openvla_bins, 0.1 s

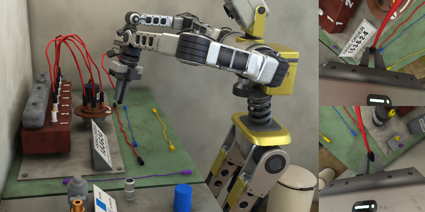R -176 -204 1704, -26 95 18, -95 -29 12, 15. L -140 -33 1280, -26 93 26, 72 1 70, 15. Base. Camera 608, 4 -93 -35

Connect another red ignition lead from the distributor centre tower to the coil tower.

126 126 123 116 132 132 1 121 125 128 138 119 134 1 128 128 128
